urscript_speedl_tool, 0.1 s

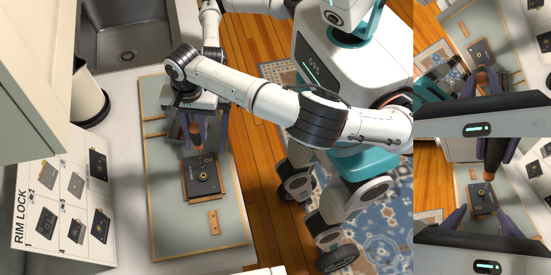R -94 950 625, -14 71 -69, -98 0 19, 90. L -103 819 579, 0 100 0, -98 0 19, 29. Base. Camera 1932, -8 82 57, 100 9 0

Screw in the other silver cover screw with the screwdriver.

speedl(in_tool([0.000, 0.000, 0.000, 0.00, 0.00, 0.00]), a=5) # right
rq_move(76) # right
speedl(in_tool([-0.002, 0.008, 0.000, 0.00, 0.07, 1.98]), a=5) # left
rq_move(255) # left
set_base([0.000, 0.000, 0.00])
